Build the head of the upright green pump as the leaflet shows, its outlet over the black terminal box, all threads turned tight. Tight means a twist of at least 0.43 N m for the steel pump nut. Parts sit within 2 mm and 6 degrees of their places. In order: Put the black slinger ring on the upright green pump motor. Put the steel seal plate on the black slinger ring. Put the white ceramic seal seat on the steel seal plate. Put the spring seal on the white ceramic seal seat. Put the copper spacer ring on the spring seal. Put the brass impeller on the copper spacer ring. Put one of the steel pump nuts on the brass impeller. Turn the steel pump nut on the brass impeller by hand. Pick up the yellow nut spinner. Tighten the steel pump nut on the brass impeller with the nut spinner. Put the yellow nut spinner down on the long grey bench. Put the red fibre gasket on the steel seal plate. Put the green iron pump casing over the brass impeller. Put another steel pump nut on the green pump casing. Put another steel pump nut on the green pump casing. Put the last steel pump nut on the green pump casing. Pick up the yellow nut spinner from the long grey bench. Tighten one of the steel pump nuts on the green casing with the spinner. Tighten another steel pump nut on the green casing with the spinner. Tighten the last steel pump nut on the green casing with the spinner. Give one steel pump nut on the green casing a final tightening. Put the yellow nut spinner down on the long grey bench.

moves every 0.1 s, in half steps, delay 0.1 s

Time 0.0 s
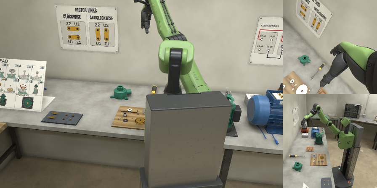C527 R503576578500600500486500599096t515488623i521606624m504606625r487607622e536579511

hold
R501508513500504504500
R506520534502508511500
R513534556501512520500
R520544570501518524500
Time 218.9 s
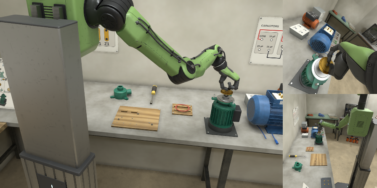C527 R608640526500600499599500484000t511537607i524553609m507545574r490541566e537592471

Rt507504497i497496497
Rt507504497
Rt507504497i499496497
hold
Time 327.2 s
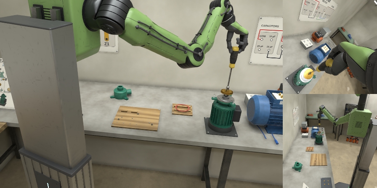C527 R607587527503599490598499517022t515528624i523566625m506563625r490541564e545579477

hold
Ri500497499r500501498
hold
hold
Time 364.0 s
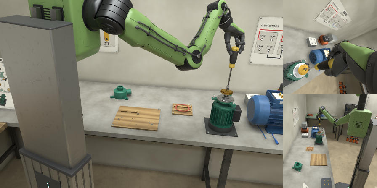C527 R607589528517594471586500552035t514521625i524571625m506572625r490540564e543581477

hold
Rr500500501
Rt500503500m500499500
Rt500506499i500496500m500495500
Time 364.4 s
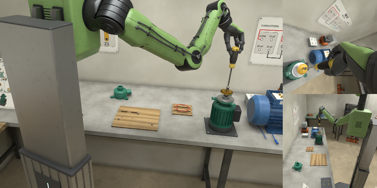C527 R607589528518594471585500553034t515522625i523571625m506571625r490540566e543582477

Rt500506499
Rt500501500i500496500m500495500
Rt501511497i500496499m500496498r500500499
Rt503527491i499489497m500489495r500500497
Rt505541482i498483494m499483492
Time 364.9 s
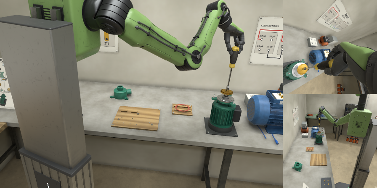C527 R607589528518594471585500553029t515524625i524568625m506567625r490540566e543582477

R500500500501504503500t505540482i497481493m499482491r500500497
R500500500505510504500i497479493m499480491r500500497
R501500498510518506500t504538483
R501500496514526508500r500501497
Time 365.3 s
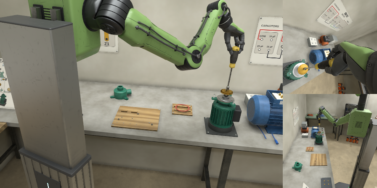C527 R607589528515595473587500549025t515528624i524568625m505567625r490540561e543581478

R502502494517528506500i497480493r500501497
R503502497517528506500
R501500496515528506500t508539482r500501497
R501500496515528506500
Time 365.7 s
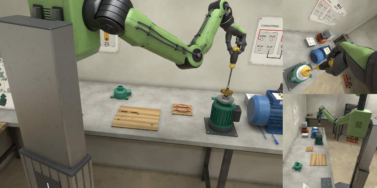C527 R607589528507598481594500534025t512527624i524567625m505568624r490541558e544580478

R501500496516528504500
R501500496518530503500t511540482i497483494r500501499
R501500496516526502500
R501500498512522502500t516540481
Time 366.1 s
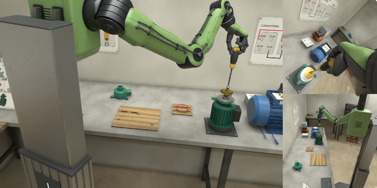C527 R607589528502600491599500514024t507527623i524565624m506568624r490542556e544579477

R500500500507514503500
hold
Rt520540481
hold
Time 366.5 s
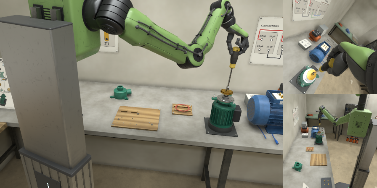C527 R607589528500600497600500505023t506528623i523564624m506568624r490543556e545579477

hold
R499502497504508500500t521541481
R499502497511516500500
R500500496513522501500t523541480m499480493
R500502496513524501500
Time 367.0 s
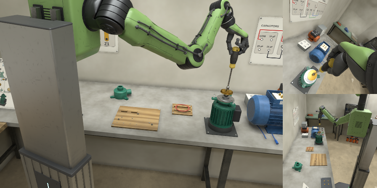C527 R607589528501600501600499499023t506528623i523563624m506568624r490543556e545580477

R500502496510518502500
hold
hold
Rt522537483i497485494m499482494
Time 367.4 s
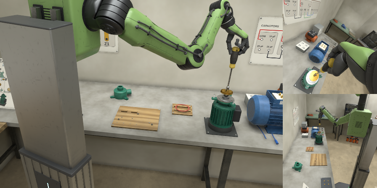C527 R607589528501600505600500491023t506528623i523563624m506569624r490543556e545580476

R501502498502504501500t519534487i497488496m499483495
Rt516522495i498501502m499479487r500500501
Rt510497503i497521504m499472471r500499503
Rt508471502i495534501m499475460r501497506
Rt507469499i496536497m500481458r501498507
Rt503476498i495522496r500499507
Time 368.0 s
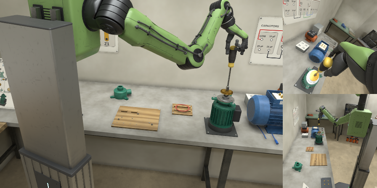C527 R607590528500600506600500490042t513510626i519590628m505544591r490541560e545580476

Rt502485497i497510497m501499490
Rt501493498m500499495
Rt500496499
Rt500504501i499498501
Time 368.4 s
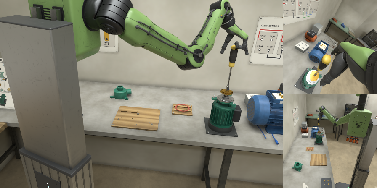C527 R607590527500600506599500490070t515488623i516603625m506544575r490540566e545580476

R500500506496492499500t500515502i499490501
R501498513494482500500t500515501i499488501
R502498518491478501500t500511500i500489500
R502496518492480499500t500509499i500490499
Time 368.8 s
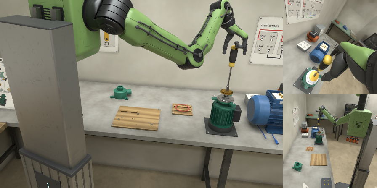C527 R608589529500600503600500498050t515503625i515592626m506544574r490540566e544580477

R501498513496488500500t500505500i500490500
Rt500506500i500496500
R500500500500498500500t500505500i500496500
Rt500508500i501493500m500500499
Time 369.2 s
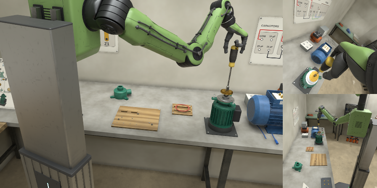C527 R608589531500600500600500505038t515510624i515582626m506544574r490540566e544579479

Rt500501500i500498500m501500500
Rt500503500i500495500
Rt500503500i500495500m500500501
hold
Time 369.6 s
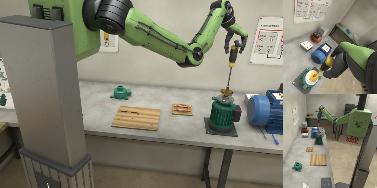C527 R608589531500600500600500505031t515515624i515577626m507544574r490540566e544579479

Rt500504500i500495500
Rt500504500i500495500
Rt500504500i500495500
Rt500505500i500494500
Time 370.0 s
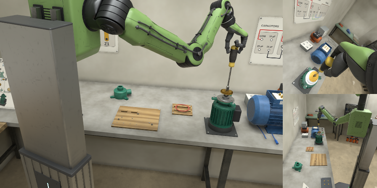C527 R608589531500600500600500505022t515520624i515570626m506544575r490540566e544579479

Rt500505500i500494500
Rt500505500i500494500
Rt500504499i500495499m500500499
Rt500509498i501490497m500500497r500500498
Rt501515496i502486495r500500497
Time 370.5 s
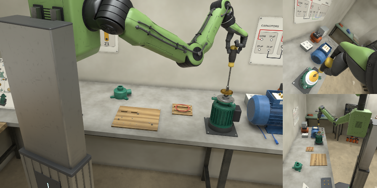C527 R608589531500600500600500505017t515523625i515565626m506544573r490540565e544579479

Rm500500497
Rt501516496i502485496m500500497r500500497
Rm500500497r500500497
Rm500500497
Rm500500497r500501497
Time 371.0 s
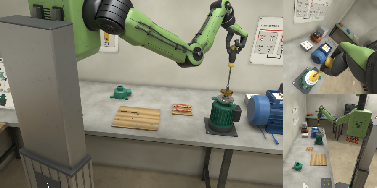C527 R608589531500600500600500505016t515524624i515565626m506544569r490540561e544579479

R499498497500502500500
R497498492500504500500m500500497r500501497
R496498488500506500500
R495498485500506500500m500500497r500501498
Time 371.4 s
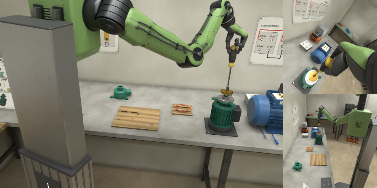C527 R608589530500600500600500504016t515524624i515565626m506544566r490542558e544579478

R495498485500506500500
R496498488500506500500
R497498492m500501499r500501499
R497498497500502500500
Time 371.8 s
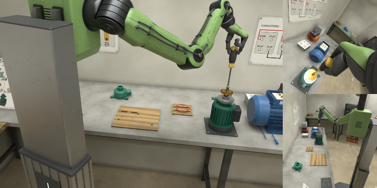C527 R607589527501600500600499499016t515524624i515565626m506544563r490542556e545580476

R498498499
hold
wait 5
R498488499
R498478499
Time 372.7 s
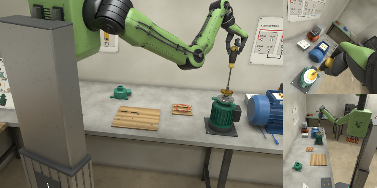C527 R607589527501600500600499499016t515524624i515565626m507545563r490543555e545580476

R500466500500498500500
R500462500
R500454500500496500500
R499446502500496500500
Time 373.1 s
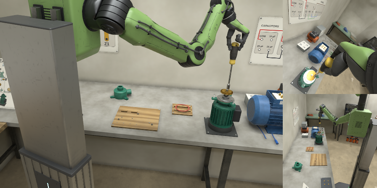C527 R607583527501600500600499500016t515524624i515565626m507545563r490543555e546577477

R499438504500492500500
R499438508500488500500
R502468535499480502500
R504504568499474502500
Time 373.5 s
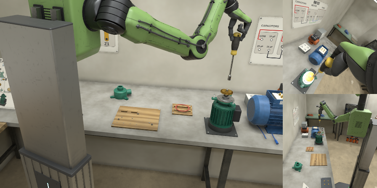C527 R607572528501600500600499506016t515524624i515565626m507545563r490543555e548571481

R502532591500468500500
R500540596500468500500
R493540591501470498500
R490532577501474498500
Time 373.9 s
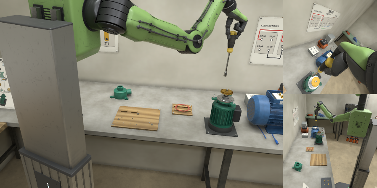C527 R608576544499600500596501526016t515524624i515565626m507545563r490543555e544568491

R490520548501484498500
R495506518501494498500
hold
hold
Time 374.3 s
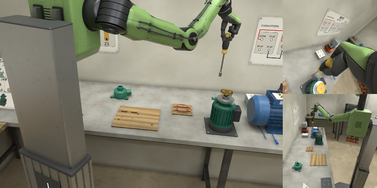C527 R606581555500600500592500539016t515524624i515565626m507545563r490543555e541567496

R500498500
hold
B500500505
B500500518
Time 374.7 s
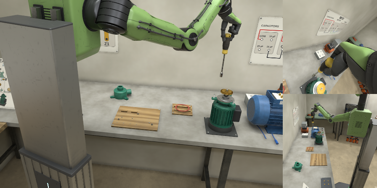C527 R606581554500600500592500539016t515524624i515565626m507545563r490543555e541567496

R497498501 B500500537
R496498505 B500500553
B500500563
R494500504 B500500565
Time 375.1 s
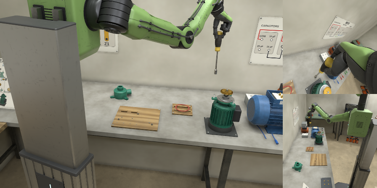C527 R597581570500600500588500547016t515524624i515565626m507545563r490543555e537567506

B500500560
R500498496500500500500 B500500547
B500500529
R503498497 B500500511
